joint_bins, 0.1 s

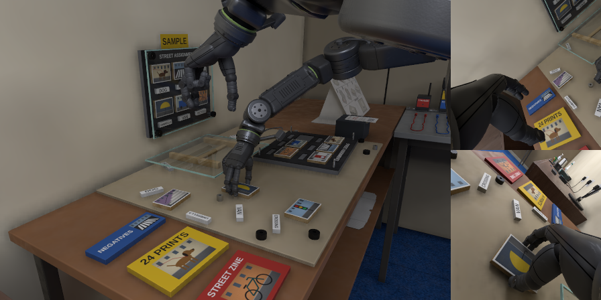R joints 83 8 -117 64 129 -32 -52, 538 74 22, 0 1 -100, 7 100 1, 52, tips 13 7 105, 20 72 106, 5 72 106, -8 34 54, -18 33 49. L joints 127 78 -113 127 75 -74 55, 462 300 290, -1 -1 -100, -100 -6 1, 63, tips 12 -2 105, 20 -77 106, 5 -77 105, -8 -34 55, -18 -33 50. Torso joints 724. Base. Camera 144 754 394, 51 -80 -32, -84 -54 -2

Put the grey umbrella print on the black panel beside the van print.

132 129 128 132 128 127 131 118 128 128 128 127 127 128 128 126 128 128 128 128 129 128 127 128 128 128 128 128 128 128 198 128 128 128 128 128 128 128 128 128 128 128 128 128 128 128 128 128 128 128
